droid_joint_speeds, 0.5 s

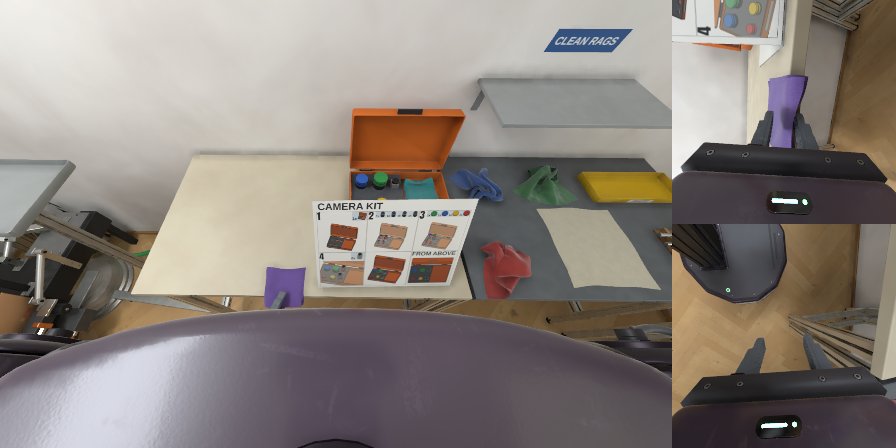R joints 3 90 -99 119 19 -19 -8, 102 -338 -10, 20 15 -97, 98 -2 20, 55. L joints -9 46 -90 93 71 1 -46, 260 165 7, 90 -24 -35, -36 0 -93, 30. Torso joints 833. Base. Head 0 60. Camera 117 -1 727, 50 0 -87, 0 -100 0

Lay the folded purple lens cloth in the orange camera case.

[0.00, 0.00, 0.00, -0.01, 0.00, 0.00, 0.00, 0.50, -0.06, 0.00, 0.06, 0.00, -0.01, 0.05, 0.00, 0.88, 0.002, 0.000, 0.000, 0.000, 0.00, 0.00]
